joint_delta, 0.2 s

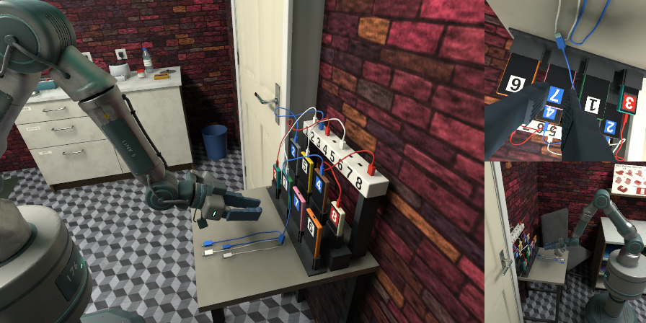R joints 6 39 124 -7 -49 3, 688 -46 868, 91 0 -42, 1 100 1, 23. Torso joints 104. Base. Camera 559 -602 1360, 15 84 -52, 97 -22 -6

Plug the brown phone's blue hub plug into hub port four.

R525502461381585563500 B500500500
